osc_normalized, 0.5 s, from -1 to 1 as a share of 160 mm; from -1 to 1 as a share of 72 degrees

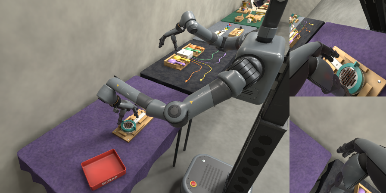R 572 -166 335, 0 0 -100, 100 0 0, 96, tips 17 -13 122, 29 106 124, 6 107 125, -18 107 121. L 547 340 95, 0 0 -100, 38 92 0, 94, tips 17 8 123, 29 -102 125, 6 -102 125, -13 -40 67. Camera 55 984 825, 42 -70 -58, -85 -53 2

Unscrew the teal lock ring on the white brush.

[0.000, 0.000, 0.000, 0.000, 0.000, 0.000, -1.00, 0.000, 0.000, 0.000, 0.000, 0.000, 0.000, 0.000, 0.000, 0.000, 0.000, 0.000, 0.000, 0.003, 0.001, -0.263, 0.000, 0.000, 0.000, -0.94, 0.000, 0.000, 0.000, 0.000, 0.000, 0.000, 0.000, 0.000, 0.000, 0.000, 0.000, 0.000]
